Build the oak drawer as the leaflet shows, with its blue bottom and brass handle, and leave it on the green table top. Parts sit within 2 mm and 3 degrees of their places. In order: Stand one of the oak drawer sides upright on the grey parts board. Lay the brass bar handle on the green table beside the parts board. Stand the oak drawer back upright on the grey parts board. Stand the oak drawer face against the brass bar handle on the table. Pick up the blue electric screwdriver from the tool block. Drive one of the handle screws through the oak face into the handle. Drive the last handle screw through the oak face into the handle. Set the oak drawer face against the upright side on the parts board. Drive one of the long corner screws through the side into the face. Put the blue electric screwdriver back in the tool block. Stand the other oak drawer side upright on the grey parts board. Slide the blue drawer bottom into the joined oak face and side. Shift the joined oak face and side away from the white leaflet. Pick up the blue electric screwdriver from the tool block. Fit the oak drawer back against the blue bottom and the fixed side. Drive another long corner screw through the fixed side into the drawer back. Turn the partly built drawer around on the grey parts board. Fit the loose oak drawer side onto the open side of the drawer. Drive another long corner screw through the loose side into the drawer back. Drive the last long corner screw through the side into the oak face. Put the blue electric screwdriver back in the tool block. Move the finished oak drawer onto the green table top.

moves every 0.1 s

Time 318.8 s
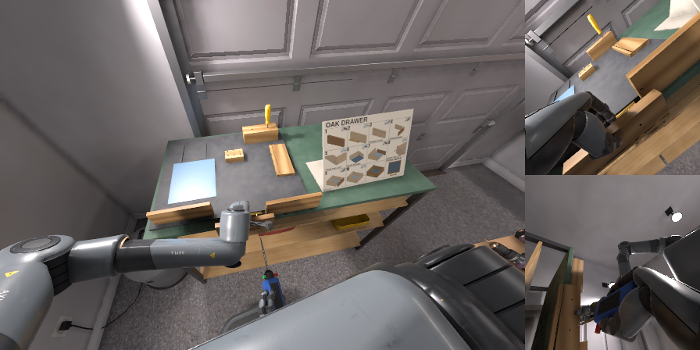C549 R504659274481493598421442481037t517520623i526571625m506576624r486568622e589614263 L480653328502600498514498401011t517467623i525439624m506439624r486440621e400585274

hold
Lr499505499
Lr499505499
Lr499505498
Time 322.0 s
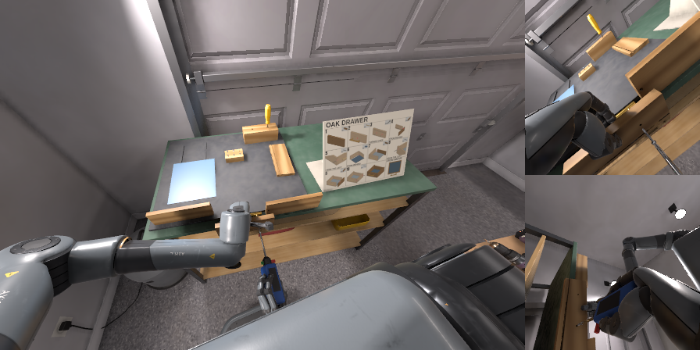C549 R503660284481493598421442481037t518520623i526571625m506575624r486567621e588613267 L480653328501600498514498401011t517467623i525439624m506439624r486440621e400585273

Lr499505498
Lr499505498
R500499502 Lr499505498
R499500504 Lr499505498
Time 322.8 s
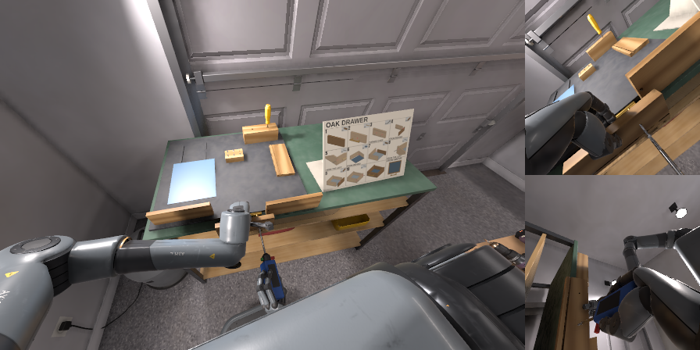C549 R502660287481493598421442481037t518520623i526571625m506575624r486567621e588613268 L480653328501600498514498401011t517467623i525439624m506439624r486440621e400585273

R499500506 Lr499505499
R499499506 Lr499505498
R498499505 Lr499506498
R498499505t504543482 Lr499506498
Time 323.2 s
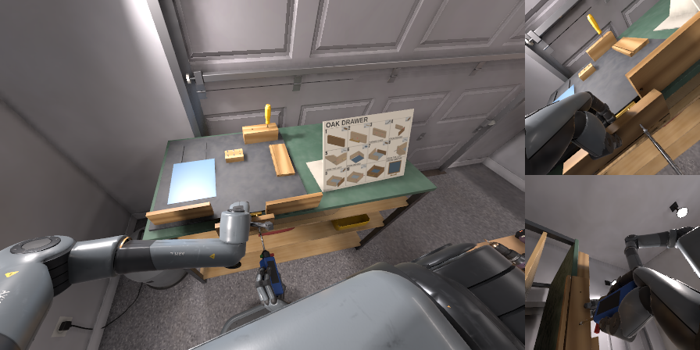C549 R502661290481493598421442481037t518520623i526571625m506575624r486567621e588613269 L480653328501600498514498401011t517467623i525439624m506439624r486440621e400585273

R499499505 Lr499505498
R499499506 Lr499505498
R499500506 Lr499505498
R500499500 Lr499505498
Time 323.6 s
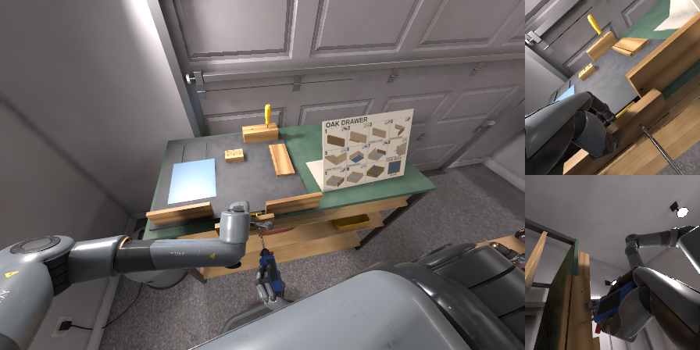C549 R501661291481493598421442480037t517520623i526571625m506576624r486567621e588613271 L480653328501600498515498401011t517467623i525439624m506439624r486440621e400585274

Lr499505498
Lr499505498
Lr499505498
Lr499505498
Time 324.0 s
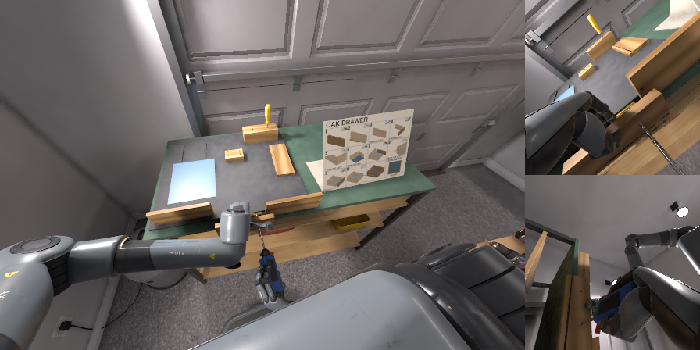C549 R501660291481493598421442481037t517520623i526571625m506576624r486567621e588613270 L480653328501600498514498401011t517467623i525439624m506439624r486440621e400585273

R500500500 Lr499505499
Lr499505499
Lr499505498
Lr499506498
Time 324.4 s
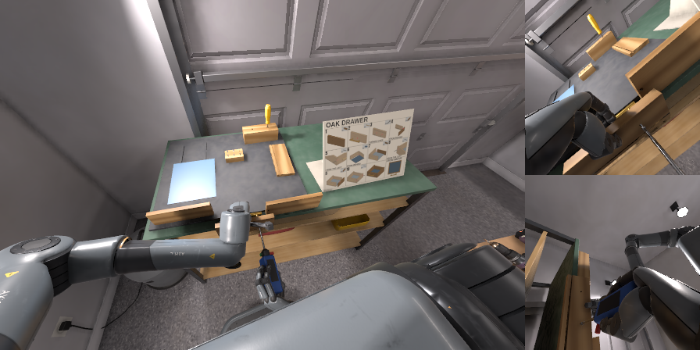C549 R501661291481493598421442480037t517520623i526571625m506576624r486567621e588613270 L480653328501600498514498401011t517467623i525439624m506439624r486440621e400585273

Lr499506498
Lr499505498
Lr499505498
R500499502 Lr499505498
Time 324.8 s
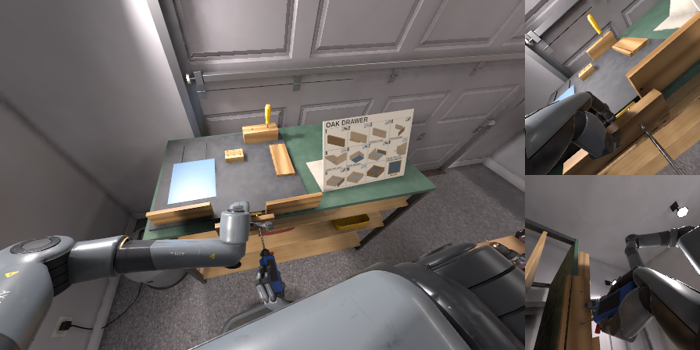C549 R501661291481493598421442481037t517520623i526571625m506576624r486567621e588613270 L480653328501600498514498401011t517467623i525439624m506439624r486440621e400585273

Lr499505498
R499499503 Lr499505498
Lr499505498
R499500504 Lr499505499
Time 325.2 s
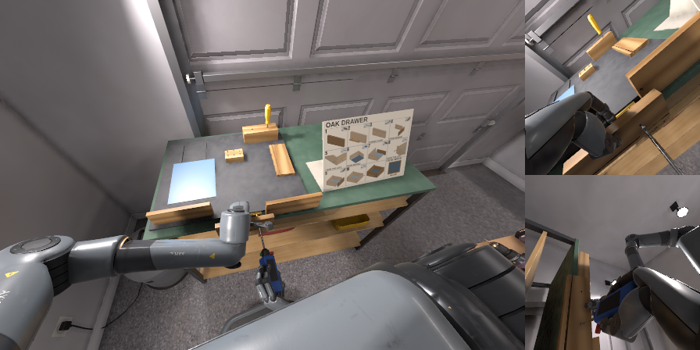C549 R501660291481493598421442480037t517520623i526571625m506576624r486567621e588613270 L480653328501600498515498401011t517467623i525439624m506439624r486440621e400585273

Lr499505499
Lr499505498
Lr499506498
R499499504 Lr499506498
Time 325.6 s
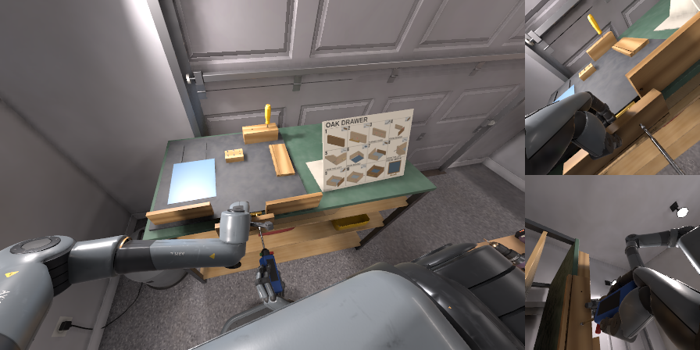C549 R501661291481493598421442480037t516520623i526571625m506576624r486567621e588613270 L480653328501600498515498401011t517467623i525438624m506439624r486440621e400585273

Lr499505498
Lr499505498
Lr499505498
Lr499505498
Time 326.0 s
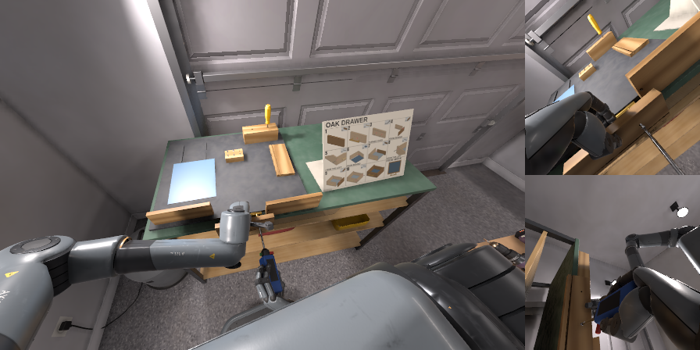C549 R501661291481493598421442480037t516520623i526571625m506576624r486567621e588613270 L480653328501600498515498401011t517467623i525439624m506439624r486440621e400585273

Lr499505498
Lr499505498
Lr499505498
Lr499505498
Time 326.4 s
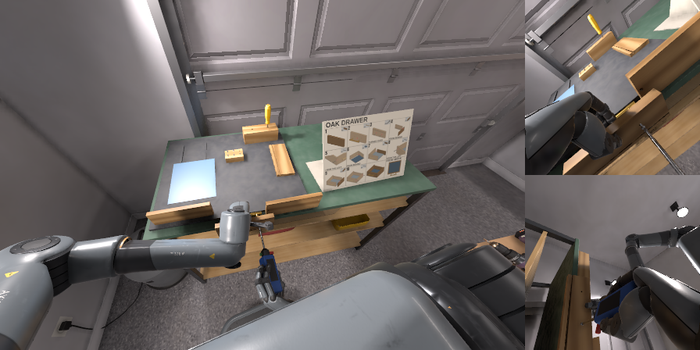C549 R501661291481493598421442480037t516520623i526571625m506576624r486567621e588613270 L480653328501600498515498401011t517467623i525438624m506439624r486440621e400585273

Lr499505498
Rt507543483m499480493 Lr499505499
R499498504 Lr499505499
Lr499505498
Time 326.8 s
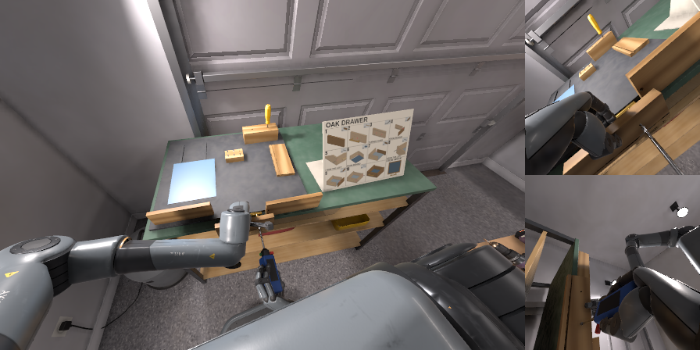C549 R501660291481493598421442480037t517520623i526571625m506575624r486567621e588613270 L480653328501600498515498401011t517467623i525438624m506439624r486440621e400585274

R499498505 Lr499506498
R500498505
R501499505 Lr499505498
Lr499505498
